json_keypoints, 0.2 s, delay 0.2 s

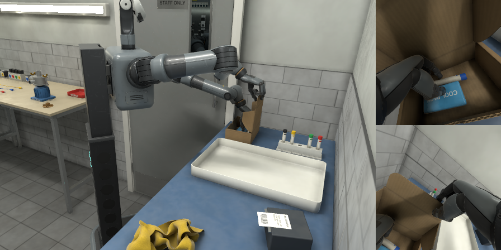R 645 -183 245, 20 -15 -97, 66 -71 25, 2, tips 17 34 124, 25 60 125, 6 44 75, -13 40 67. L 665 -90 33, -16 -9 -98, -78 62 7, 12, tips 17 -26 123, 25 -67 125, 6 -44 75, -13 -40 66. Base. Camera -192 -1267 639, 36 85 -38, 92 -38 2
{"right": {"points": [620.1, -164.5, 361.5, 637.4, -175.4, 242.7, 651.7, -190.7, 248.2], "thumb": [17.0, 33.8, 123.8], "index": [24.6, 59.6, 124.9], "middle": [5.6, 44.3, 75.2], "ring": [-13.1, 40.2, 67.2]}, "left": {"points": [683.5, -78.8, 151.4, 652.3, -79.6, 34.4, 677.6, -99.9, 32.3], "thumb": [16.9, -26.2, 123.3], "index": [25.3, -66.6, 125.3], "middle": [5.6, -43.7, 74.7], "ring": [-13.1, -40.3, 66.5]}, "base": [0.0, 0.0, 0.000]}

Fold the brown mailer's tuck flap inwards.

{"right": {"points": [608.9, -156.9, 355.9, 636.8, -173.0, 239.9, 650.2, -186.2, 246.6], "thumb": [17.0, 41.6, 123.9], "index": [24.5, 53.1, 125.0], "middle": [5.6, 44.4, 75.2], "ring": [-13.1, 39.5, 66.6]}, "left": {"points": [683.6, -78.0, 142.9, 652.8, -79.6, 25.9, 677.2, -99.2, 24.0], "thumb": [16.8, -27.6, 123.9], "middle": [5.6, -43.7, 74.6], "ring": [-13.1, -40.3, 67.1]}}
